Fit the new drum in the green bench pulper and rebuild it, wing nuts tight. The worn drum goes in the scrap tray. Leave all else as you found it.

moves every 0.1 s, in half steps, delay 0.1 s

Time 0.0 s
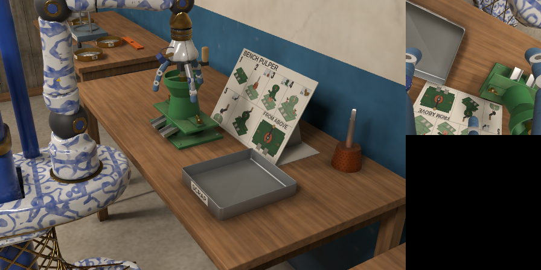C528 R484629563500600500462500592142t500418647i571541647m429541647e405564547

hold
R500496500
R500486500e500486500
R500472500e500472500
R500460500e500460500
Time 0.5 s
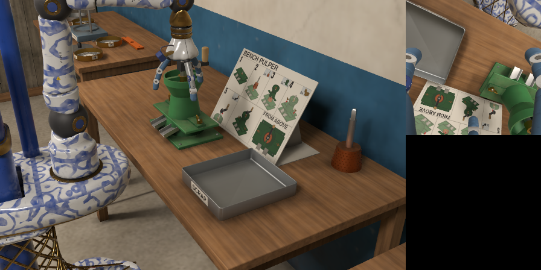C528 R484627563500600500462500592142t500418647i571541647m429541647e405564547

R500450500e500458500
R500448500e500458500
R500454500e500458500
R500458500e500458500
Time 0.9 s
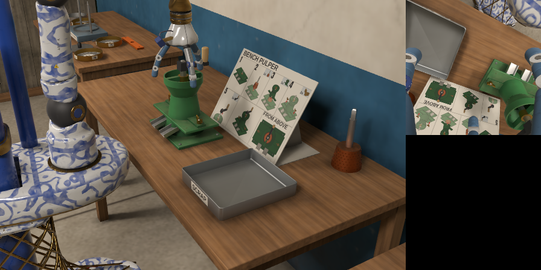C528 R484617563500600500462500592142t500418647i571541647m429541647e404555547

R500460500e500458500
R500458500e500458500
R500458500e500458500
R500460500e500458500
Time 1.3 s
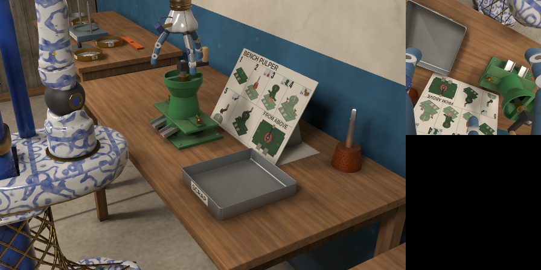C528 R484608563500600500462500592142t500418647i571541647m429541647e404546547

R500458500e500458500
R500458500e500458500
R500458500e500458500
R500458500e500458500
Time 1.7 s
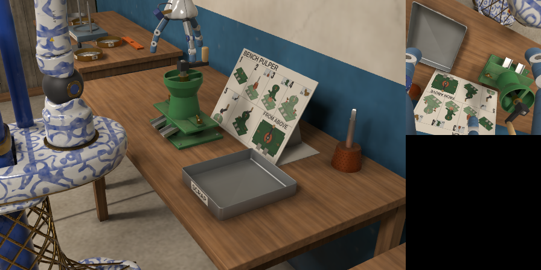C528 R484599563500600500462500592142t500418647i571541647m429541647e404537547

R500464500e500458500
R500476500e500462500
R500488500e500478500
R500496500
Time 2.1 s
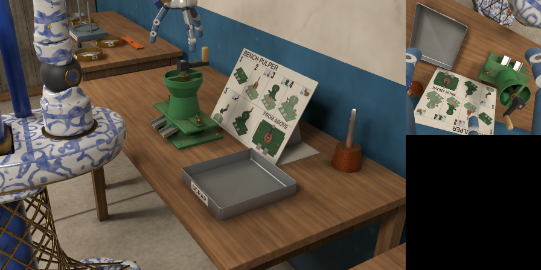C528 R484592563500600500462500592142t500418647i571541647m429541647e405528547

hold
hold
hold
B501503500
B504514500
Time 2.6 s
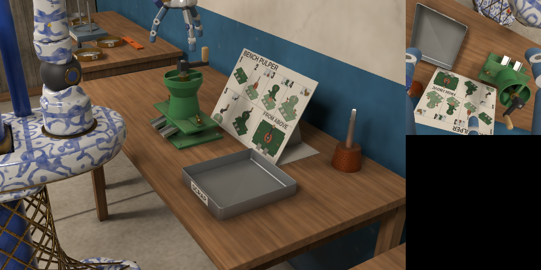C528 R484592563500600500462500592142t500418647i571541647m429541647e405527547

B509528500
B514540500
B515545500
B514543500
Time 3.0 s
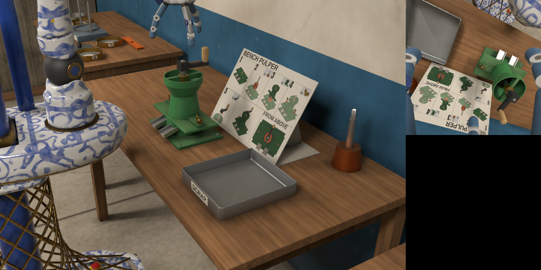C528 R483592576500600501462499592142t500418647i571541647m429541647e404527558

B511533500
B506518500
hold
hold
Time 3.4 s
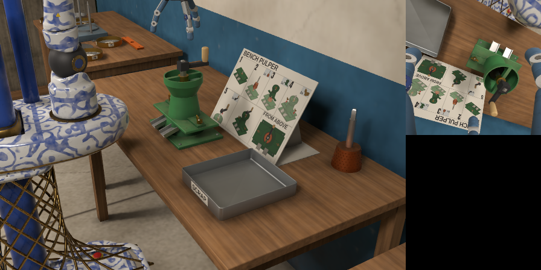C528 R482592589500600500462500592142t500418647i571541647m429541647e402527573

hold
hold
hold
hold
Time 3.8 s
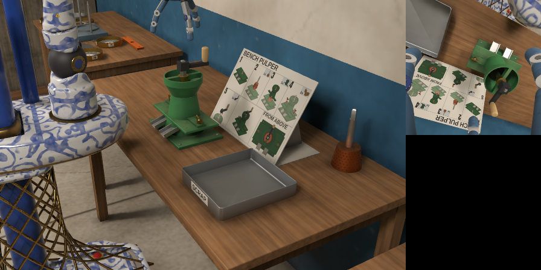C528 R482592588500600500462500592142t500418647i571541647m429541647e402527573

R500502506t500503500i497499500m503498500
R500506513500498500500t500509500i493496500m507496500
R499508515t500512500i490494500m510494500
R500506517t500510500i491494500m509495500
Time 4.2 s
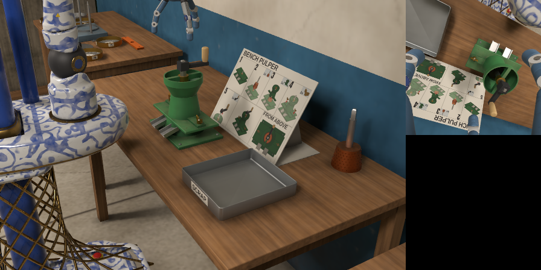C528 R482593590500600500461500592136t500424647i566538647m434538647e403527573

R501508522500498500500t500508500i491495500m509495500
R499512525t500506500i491495500m509495500
R499514532500496500500t500505500i491495500m509495500
R498516535500496500500t500506500i491495500m509495500
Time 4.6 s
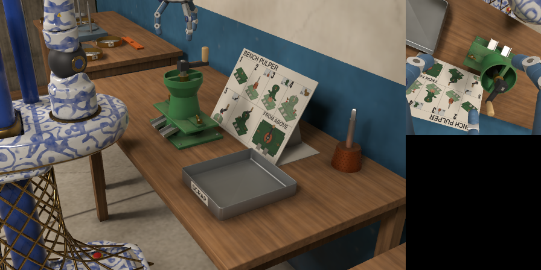C528 R482595595500600500460500592111t500435647i554531647m446531647e403527574

R499516538500496500500t500507500i491495500m509495500
R499516538500496500500t500508500i491494500m509494500
R500518540500496500500t500508500i490494500m510494500
R499520544500496500500t500508500i490494500m510494500
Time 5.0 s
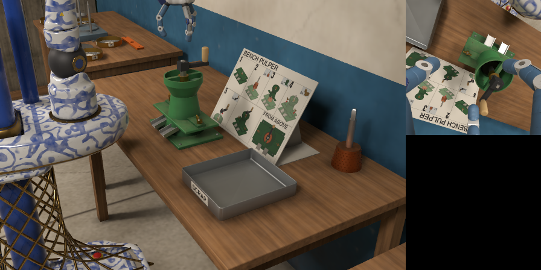C528 R482598602500600500458500591092t500442647i545526647m455526647e405527577

R498522546502494501500t500508500i496498500m504498500
R498522546t500508500i495498500m505498500
R500520547501496498500t500510500
R499520544501494498500t500503499i493496498m507496498
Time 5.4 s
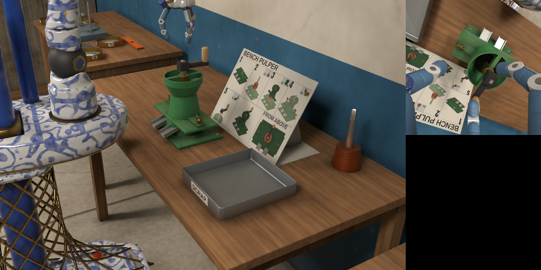C528 R482603613500600500454500589072t500453647i537521647m463521647e408528581

R499520544500494500500t500511497i483490495m517490495
R499520544500496500500t500501500i499499500m501499500
R500520542500496500500t500502500i505502501m495502501
R499520538t500498501i509505502m491505502
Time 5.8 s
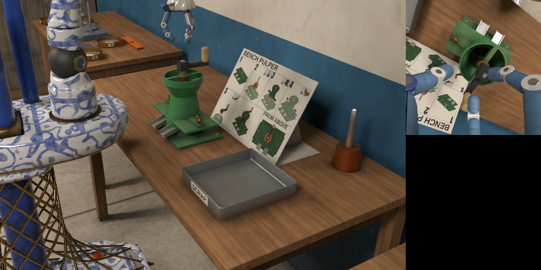C528 R482608622500600500451500587053t500461646i528516645m472516645e410529586

R499520532502496501500
R500520530
R499518525501498498500
R498516523501498498500
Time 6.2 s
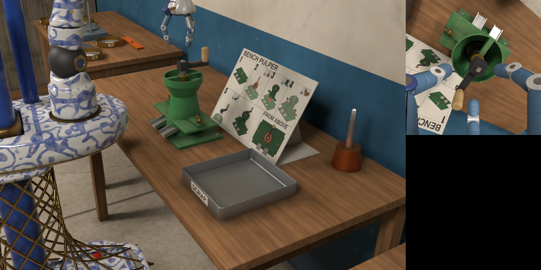C528 R481612629500600500449500586064t500460646i534520646m466520646e413530591

R500514517500498500500
R500512511
R500512506
R500510506
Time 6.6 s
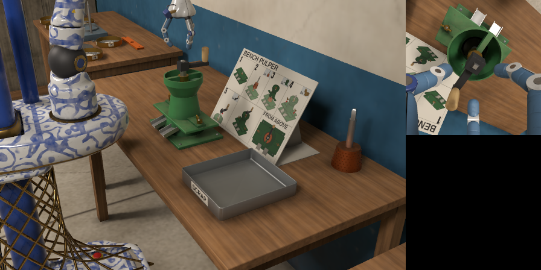C528 R481615633500600500448500585064t500460646i534520646m466520646e414530594

R501506504
hold
hold
hold
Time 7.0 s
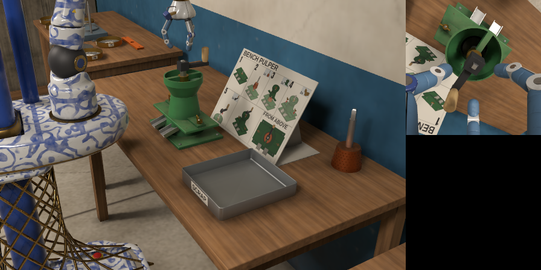C528 R481616633500600500448500585064t500460646i534520646m466520646e414531595

R500514500500496500500t500504500i496498500m504498500
R500530500
R500544500500494500500t500505500i496498500m504498500
R500550500500494500500t500504500i496498500m504498500
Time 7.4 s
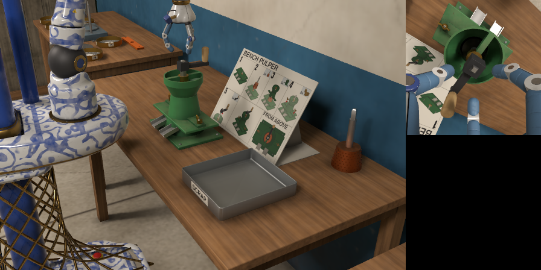C528 R481621633500600500446500584057t500463646i532518646m468518646e415531595

R499554502500494500500t500504500i496498500m504498500
R501552503500494500500t500504500i496498500m504498500
R500542500500494500500t500504500i496498500m504498500
R500530500t500504500i496498500m504498500
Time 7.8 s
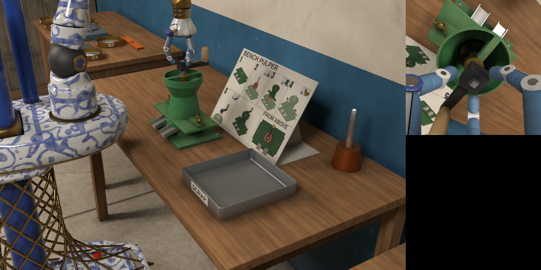C528 R481631634500600499443500582049t500467646i528516646m472516646e418532599

R498516499503498499500t500504500i496498500m504498500
R500506500t500504500i496498500m504498500
R500500500500500500500t500504500i496498500m504498500
Rt500504500i496497500m499500500
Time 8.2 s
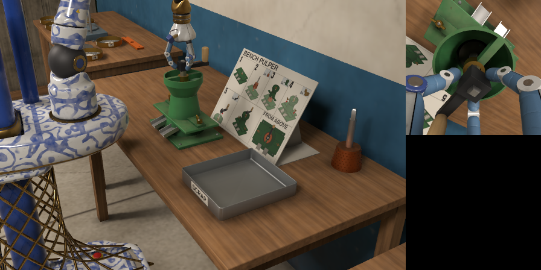C528 R481635634500600500441500581038t500473646i523514646m476514647e419533600

Rt500504500i501500500
Rt500504500
Rt500504500
Rt500504499i493496498m506497498
Rt500510496i484491494m515491494
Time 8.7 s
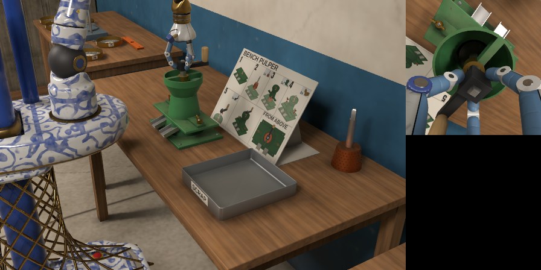C528 R481635634500600500441500581036t500478647i524514647m475514647e419533600

Rt500511494i483490492m517490492
R500496500t500515492i480489489m521488490
R500482500t500517491i477488487m523487488
R500464500t500517491i477487487m524487487
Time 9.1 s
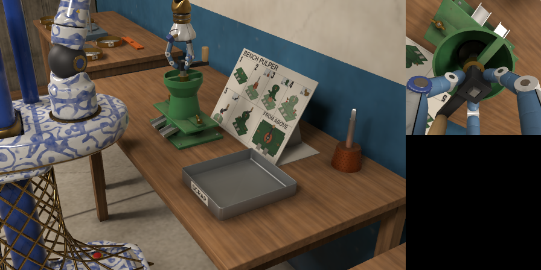C528 R481635634500600500441500581031t500479645i521511646m477513646e419533600

R500446500t500520490i474486485m527485485
R497438503t500522488i471484482m530483482
R483450513500496500500t500523487i470484480m531482480
R463472525500492500500t500524487i469483480
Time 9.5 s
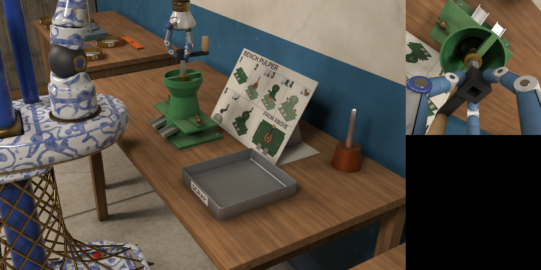C528 R481625634500600500441500581030t500480645i520511645m477512646e416531597

R445502542500488500500
R430528552500484500500m532482479
R422556557500484500500
R420572556500484500500e489506532
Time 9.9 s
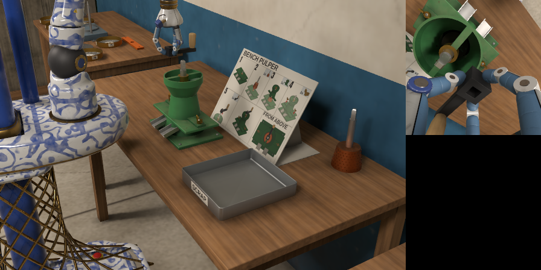C528 R471625642500600500434500576029t500480645i520511645m477512646e412530595

R420580556502482501500
R420582558502482501500
R420580558502484501500
R420580558502484501500
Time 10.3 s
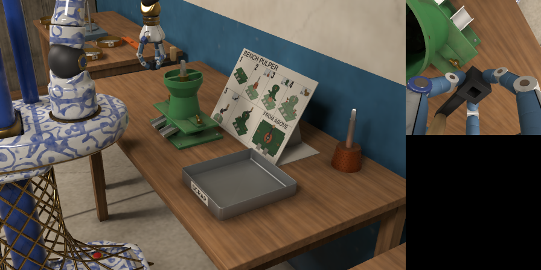C528 R452644656500600499425500566029t500480645i520511645m477512646e411532604

R420580556502482501500
R422580557503484499500
R420580558503484499500
R420580558502482501500e477544575
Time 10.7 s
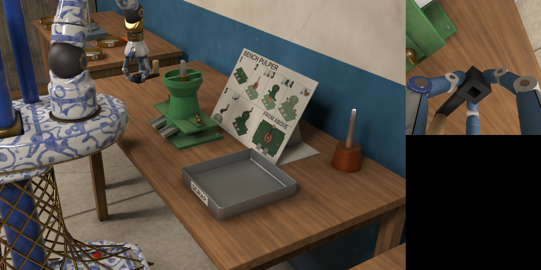C528 R437659667500600500418500557029t500480645i519511645m477512646e410538617

R420580558502482501500
R422580557502484501500
R428580553502486501500
R441578547502488501500
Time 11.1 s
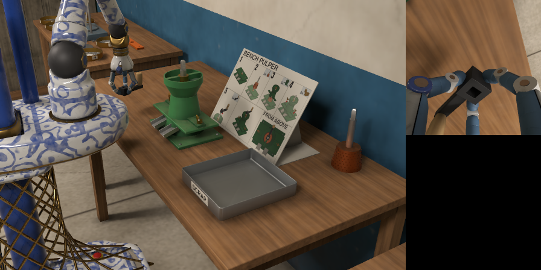C528 R418679680500600499411500545029t500480645i519511645m477512646e404549633

R464566530502492501500
R483554513
R497538503
R502526501
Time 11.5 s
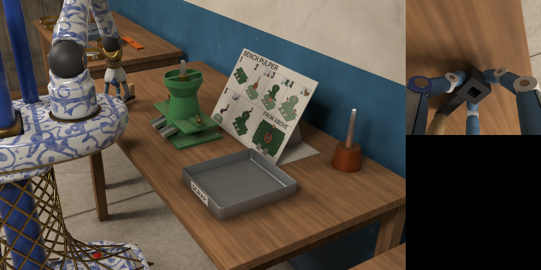C528 R411692686500600499409500541029t500480645i519511645m477512646e401560644

R502512501
hold
hold
R500504500t500518491i477486487m525486486
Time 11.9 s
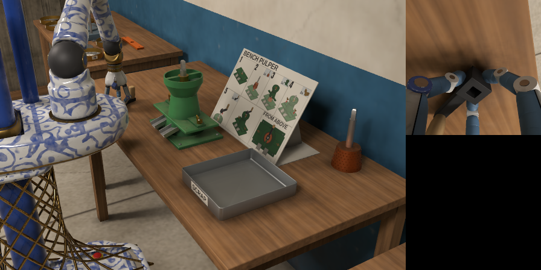C528 R411695686500600500409500541029t500480645i519511645m477511645e402562646

Rt500506498i492495497m509495497
Rt500499500i501500500m500500501
R501502498t500499500i501501500m499501500
R501488498t500499500i501501500m499501500
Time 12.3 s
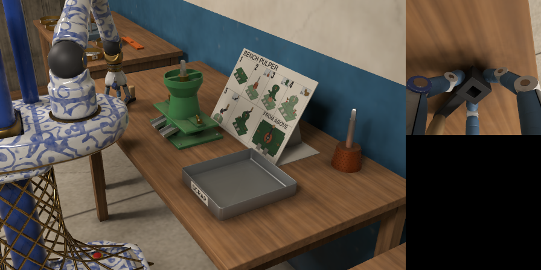C528 R411695686500600500409500541033t500478646i521511646m476512646e402562646

R500468500t500498500i501501500m499501500
R500444500t500496500i503502500m498501500
R505432498500502500500m498501499
R522442493498512499500t500496500
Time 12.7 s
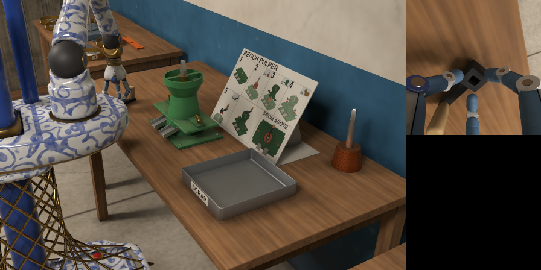C528 R411688686500600500409500541037t500476646i523512646m474513646e402558642

R541458487498526499500t500497500i502501500m500501500e500476477
R564468482499542497500t500497501i502501501m501501501e507482481
R583470475497556497500i501501501e516486485
R600468470497566497500t500498501
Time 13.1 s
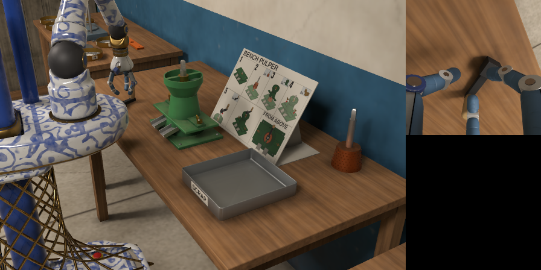C528 R421677683501600499421501561043t500471646i526514646m473515646e402552636

R607464468497570497500t500499500i500501500
R610464467496572494500
R610466467496572494500
R603470467498566495500
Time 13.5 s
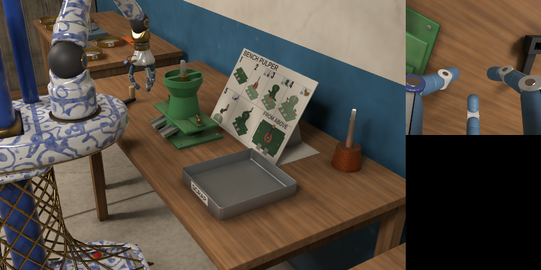C528 R441671677502600497456504590044t500470647i526515647m474515647e408549633

R596474464498558495500
R576486453498540495500
R558500446499522497500e518498492
R537506451
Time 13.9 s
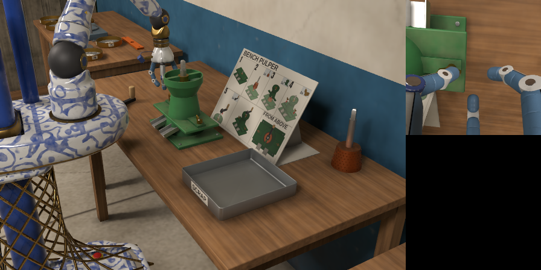C528 R462666667503600494498506600044t500470647i526515647m474515647e414549632

R521506465
R509504482501500498500
hold
hold
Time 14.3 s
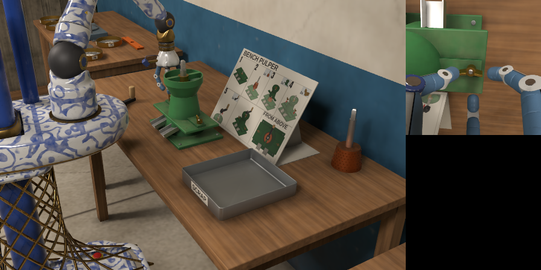C528 R467667661503600494500506600044t500470647i526515647m474515647e417549630

hold
R494506506
R489514513
R486526514
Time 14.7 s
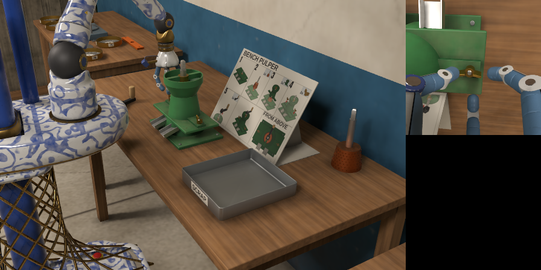C528 R466668661504600494500506600044t500470647i526515647m474515647e416549631

R490534511
R494530506
R500522500
R512512496
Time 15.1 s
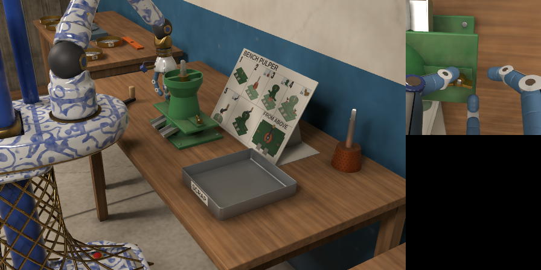C528 R464674663504600494500506600044t500470647i526515647m474515647e417552634

R526504492
R538500501
R540500514
R528500534
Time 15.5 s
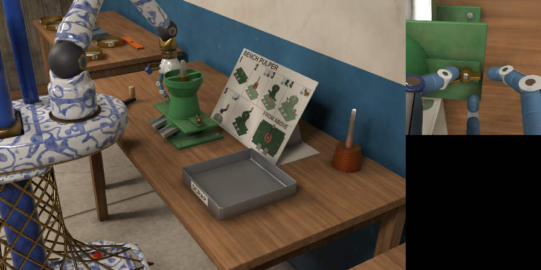C528 R470675663503600494500506600045t500469647i526515647m474515647e421554635

R511498546500500500500
R484498545
R461500531t500504499
R453498507e467490503
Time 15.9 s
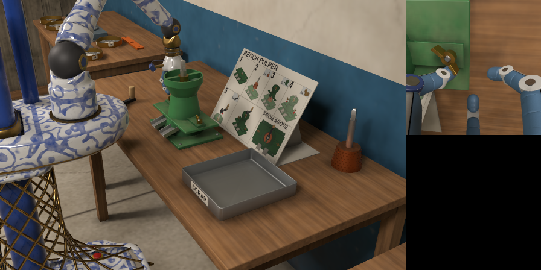C528 R470675671503600494500506600046t500467647i526515647m474515647e421558638

R453498483t500504499
R469500461
R490500452
R518500456t500498501
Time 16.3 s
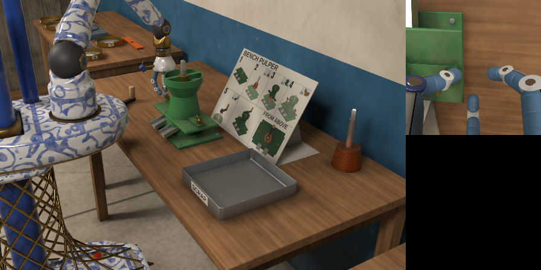C528 R462675667504600494500506600042t500473645i526515647m474515647e416555637

R537500467t500496501
R548500492
R547500517t500496501
R529500538t500497501
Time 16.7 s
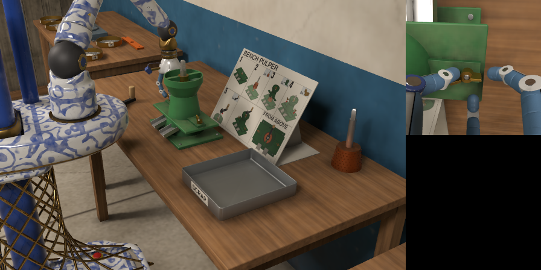C528 R470675663503600494500506600045t500470646i526515647m474515647e420554635

R508498548
R482498545t500502500
R463500531t500504499
R453500507t500505499
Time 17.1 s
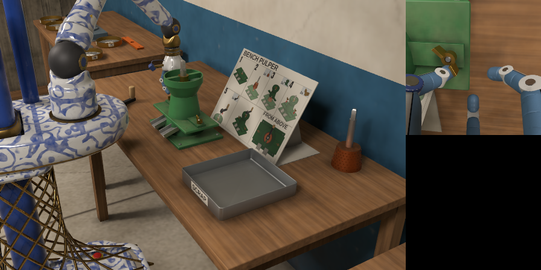C528 R470675671503600494500506600048t500465648i526515647m474515647e421558638

R454498481t500504499
R467498461e479478486
R490500452
R518500456
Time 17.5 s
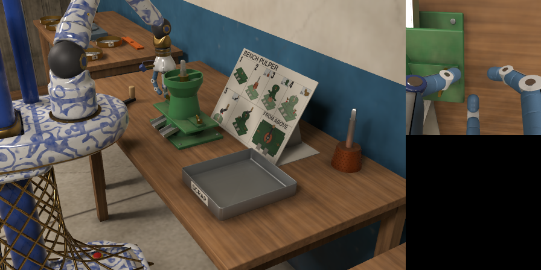C528 R462675667503600494500506600043t500473646i526515647m474515647e416554637

R539500467
R547500494t500497501
R544500518t500496501
R529500538
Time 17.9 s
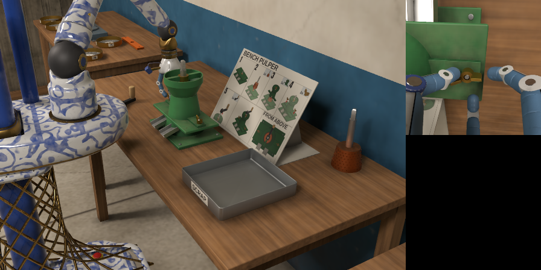C528 R469675662503600494500506600044t500471646i526515647m474515647e420554635

R508500550
R482498545t500502499
R461498531t500504499
R453498507t500505498
